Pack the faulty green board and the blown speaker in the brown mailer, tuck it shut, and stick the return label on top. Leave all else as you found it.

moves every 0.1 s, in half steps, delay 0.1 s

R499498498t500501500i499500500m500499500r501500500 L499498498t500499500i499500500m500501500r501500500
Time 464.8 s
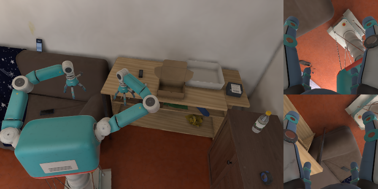C544 R473747495500600500401500487126t500427623i572500623m500572623r428500623e519707440 L381739501500600499599500513126t500573623i573500623m500427623r427500623e317697470

R491498501501496502500t500509500i491500500m500491500r509500500 L490500497500504500500t500491500i491500500m500509500r509500500
R477500506501492502500t500512500i488500500m500488500r512500500 L478504493500508500500t500488500i488500500m500512500r512500500
R454500515501484504500t500511500i489500500m500489500r511500500 L453512489500516500500t500489500i489500500m500511500r511500500
R430502525503474508500t500508499i496500499m500496499r504500499 L431522485500526500500t500492500i489500500m500511500r511500500
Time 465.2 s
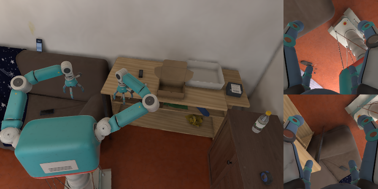C544 R470747496499600501401499483112t500437624i563500624m500563624r437500624e518706441 L378740500500600499600500508113t500563623i563500624m500437624r437500624e314697470

R411504531504468509500t500505502i488500502m500488502r512500502 L413526481500532500500t500494500i490500500m500510500r510500500
R404504534505464511500t500497500i497500500m500498500r502500500 L405528479500536500500t500495500i496500500m500504500r504500500
R402504535505464511500t500499500m500498500r502500500e446462555 L401530477500538500500t500495500i496500500m500504500r504500500
R400504536505464511500t500500499e442466556 L401530477500536500500t500501500i493500500m500507500r507500500
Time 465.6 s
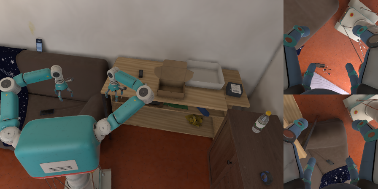C544 R451748504491600502409493459101t500441624i555500624m500555624r445500624e510698452 L359747497500600500599500484096t500555624i554500624m500446624r446500624e295701470

R399504534506462513500t500504500i494500500m500495500r505500500e440474557 L401530477500536500500t500488500i474500497m500526497r526500497
R402506535505464514500t500518500i474500498m500474498r526500498e440484557 L402530479500536500500t500498500i499500500m500501500r501500500
R402506535504464512500t500503500i499500500m500499500r501500500 L402530479500538503500t500487499i489500499m500511499r511500499
R400504536505464511500t500497499i508500499m500507499r493500499 L401530477500538503500t500503499i512500500m500487500r488500500
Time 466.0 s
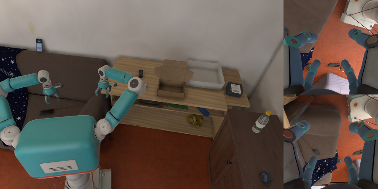C544 R426750513481598502427487433077t500452624i542500624m500542624r458500624e493692467 L335755492500600500589500454078t500548624i543500623m500457623r457500623e269709461

R400504536505464511500 L401530477500536500500i509500500m500491500r491500500e421524440
R402504535505464511500 L401528477500536500500
R407504534505464511500e430512550 L401528477498538501500t500503500
R410504532505466511500i501500500e431516544 L402530479498538501500
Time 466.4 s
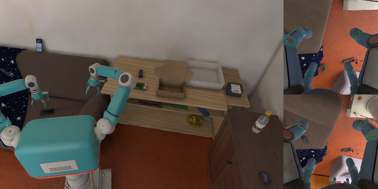C544 R407752520475597499446485417099t500443623i556500623m500556623r444500623e481693477 L316761487500600500575500434088t500551623i550500623m500450623r450500623e257713451

R425504526504472509500e442518536 L401530477501538502500
R451502517503482508500 L401530477501536502500
R474498508503490505500 L406528478500536500500
R491498501501496502500 L411528477498534501500
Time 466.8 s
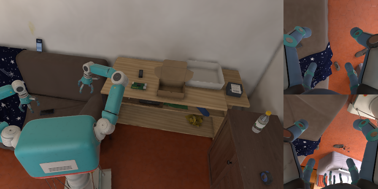C544 R393753525469595497463485408100t500443623i557500623m500556623r444500623e469697485 L294768483500600500554500416090t500552623i551500623m500449623r449500623e244717434

L427520483500528500500
L448514488500520500500
L473506492501512502500
hold
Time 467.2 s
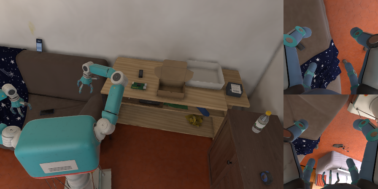C544 R392753525469595496464485408100t500443623i557500623m500556623r444500623e468697486 L280773480501600500538500407090t500552623i551500623m500449623r449500623e239719421

L499498498
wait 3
L502496499
R500494497 L500494497
L500494497
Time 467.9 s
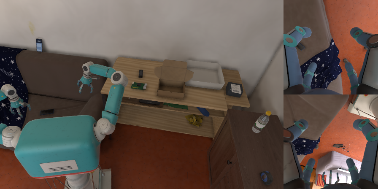C544 R392753525469595497464485408100t500443623i557500623m500556623r444500623e468697486 L280773480500600500537500407090t500552623i551500623m500449623r449500623e239719420

hold
hold
hold
R500490497e508520511 L502490499
R500476497e518548529 L500476497e497500502
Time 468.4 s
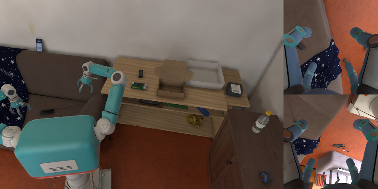C544 R392752525469595497464485408100t500443623i557500623m500556623r444500623e468697485 L280772480500600500537500407090t500552623i551500623m500449623r449500623e239719420

R502460499e517556535 L502460499e495496503
R500448500503500500500e506548530 L500452497e496492505
R499444498e495538523 L499448498e497490507
R500452500e490524517 L499456498e497490507
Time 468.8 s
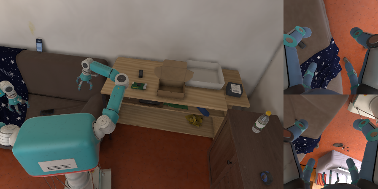C544 R392744525469595497464486408100t500443623i557500623m500556623r444500623e471707491 L280764480500600500537501407090t500552623i551500623m500449623r449500623e238718420

R500462500e488518514 L502462499e497488507
R500472500e488522511 L502472499e497492507
Re487530509 Le499504506
hold
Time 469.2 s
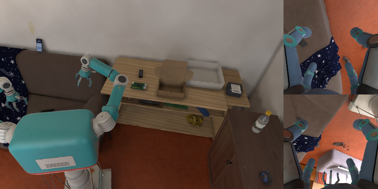C544 R392736525469595497464485408100t500443623i557500623m500556623r444500623e468712495 L280757480500600501537501407090t500552623i551500623m500449623r449500623e238715422

hold
L499494498500500500500
hold
B500500499
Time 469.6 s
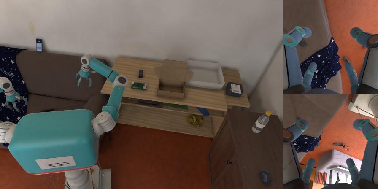C544 R392737525469595497464485408100t500443623i557500623m500556623r444500623e467714495 L280757480500600500537500407090t500552623i551500623m500449623r449500623e238716422

L502498499 B498500494
B495500485
B493500474
R504496495 B490499464
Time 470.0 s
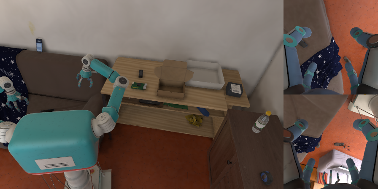C544 R395737524469595497462485409100t500443623i557500623m500556623r444500623e468714493 L282757481500600500535500406090t500552623i551500623m500449623r449500623e238716423

R502498499500502500500 L501498502 B487498455
R502498499 B484497446
L502496499 B482496436
B480495424
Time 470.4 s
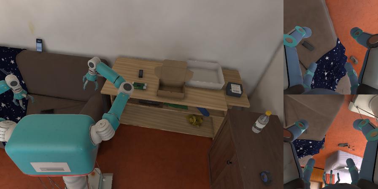C544 R409737515469595501451485414100t500443623i557500623m500556623r444500623e477714478 L291757486500600500524500403090t500552623i551500623m500449623r449500623e241717434

L502496499 B478494413
R502498499 B477493404
L501498502 B476492396
R502498499 B475490392
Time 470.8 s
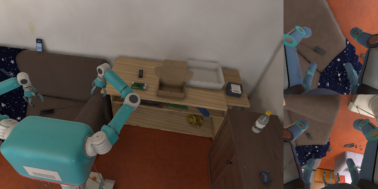C544 R429737499470595507436485425100t500443623i557500623m500556623r444500623e489714451 L308757493500600500505500400090t500552623i551500623m500449623r449500623e248717449

L502498499 B475488392
B475485393
R500496500 B476483395
B478481398
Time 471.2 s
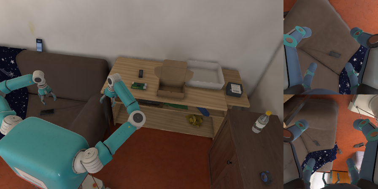C544 R451737473473595515418485444100t500443623i557500623m500556623r444500623e497714406 L333757498500600500479500402090t500552623i551500623m500449623r449500623e266717474

B480479402
B482477407
B486475414
B489473422
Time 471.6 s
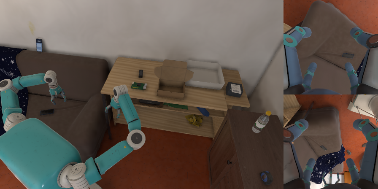C544 R463737450476595520409485461100t500443623i557500623m500556623r444500623e495714376 L352757497500600500461500408090t500552623i551500623m500449623r449500623e282717486

B491472430
L498498501 B494471439
R498498501 L497498500 B496470449
B499468468
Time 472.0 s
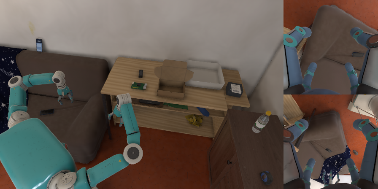C544 R469737437479595522405485471100t500443623i557500623m500556623r444500623e493714362 L364757497500600500450500413090t500552623i551500623m500449623r449500623e291717493

B503467481
R497496500 L497498500 B508466487
B515465494
R501500504 L500498503 B521465492
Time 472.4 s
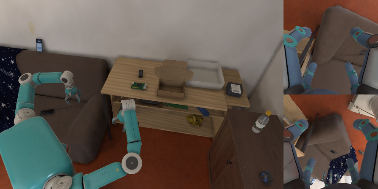C544 R477737429481595524403485481100t500443623i557500623m500556623r444500623e492714350 L378757498500600500442500418090t500552623i551500623m500449623r449500623e305717501

L498498501 B527464483
B533463474
B538462465
R503500500 B542462457
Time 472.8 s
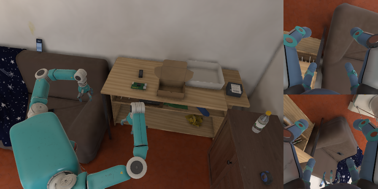C544 R493737424484595526401485492100t500443623i557500623m500556623r444500623e498714345 L402757504500600500433500426090t500552623i551500623m500449623r449500623e328716515

L500498500 B547460452
L504498499 B550459447
B552458443
R500498497 B554456442
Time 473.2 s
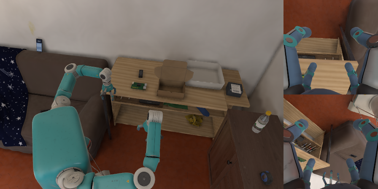C544 R518737410490595529402485513100t500443623i557500623m500556623r444500623e507714332 L447757508500600500419500441090t500552623i551500623m500449623r449500623e374717533

B555454442
B553453442
B552451445
B550449450
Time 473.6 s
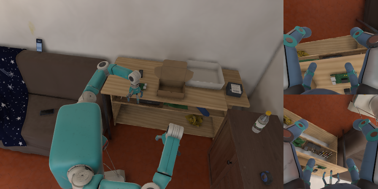C544 R544737389497595531408485536100t500443623i557500623m500556623r444500623e514714316 L498757501500600500407500462090t500552623i551500623m500449623r449500623e433717542

R500498500 B546447454
B542446459
B538444467
L497498500 B532442475
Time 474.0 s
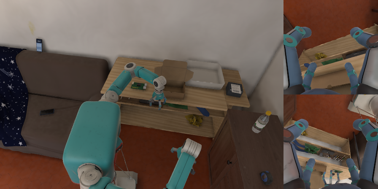C544 R562737367503595531417485553100t500443623i557500623m500556623r444500623e518714301 L539757486500600500402500481090t500552623i551500623m500449623r449500623e485717539

B525441484
B518440493
R494494502 B511438503
L494496502 B504437513
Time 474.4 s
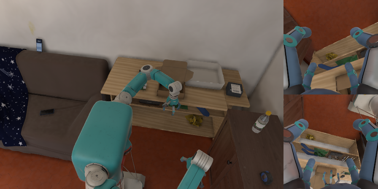C544 R571737354506595530423485562100t500443623i557500623m500556623r444500623e520714291 L561757474500600500400500492090t500552623i551500623m500449623r449500623e518717532

R495496503 B500437522
R495496503500498500500 L493496505 B502437528
R498496504 B505439520
B512440532
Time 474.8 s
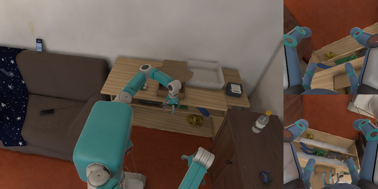C544 R572736357505595530421486560100t500443623i557500623m500556623r444500623e524714293 L559757478501600500401501490090t500552623i551500623m500449623r449500623e515716533

R504502499 B518441550
B523442564
R495494503 L495496503 B526444572
R503498500 L500498500 B530447580
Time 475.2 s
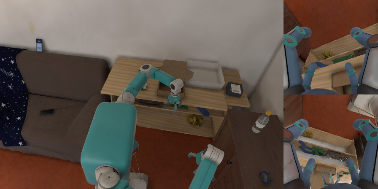C544 R584737364503595531417485554100t500443623i557500623m500556623r444500623e537714295 L562757483500600500402500482090t500552623i551500623m500449623r449500623e515716535

L501500502 B534450588
B537452594
R498498501 L498498501500498500500 B539456597
B541460601
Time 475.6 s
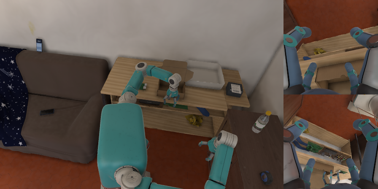C544 R604737384497595531409485538100t500443623i557500623m500556623r444500623e568714308 L561757498500600500406500465090t500552623i551500623m500449623r449500623e506716540

B543464605
R500498503 B545468608
L498496501 B548472609
B549477611
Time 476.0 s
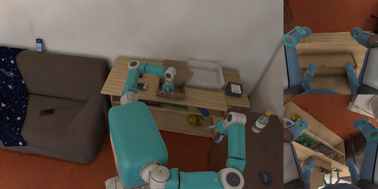C544 R622737415491595529403485517100t500443623i557500623m500556623r444500623e604714332 L555757516500600500417500445090t500552623i551500623m500449623r449500623e492716545

B550481613
B551485611
B552489610
R501500504 B551493610
